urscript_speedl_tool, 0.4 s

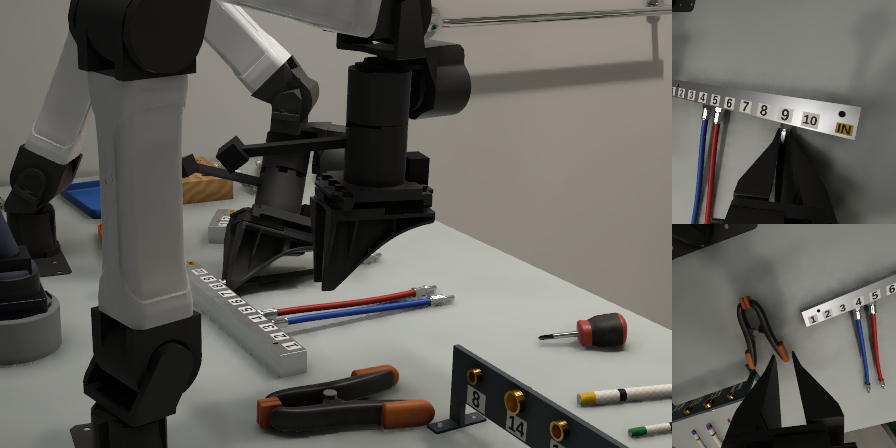R -4 358 985, -2 100 -1, -31 0 95, 21. L -117 460 1239, -14 84 -53, -44 43 79, 10. Camera 1278, 1 30 95, 100 -2 0

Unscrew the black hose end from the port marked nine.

speedl(in_tool([0.000, 0.000, 0.000, 0.00, 0.00, 0.00]), a=5) # right
rq_move(184) # right
speedl(in_tool([-0.001, -0.005, 0.001, -1.44, -0.01, -0.58]), a=5) # left
rq_move(170) # left
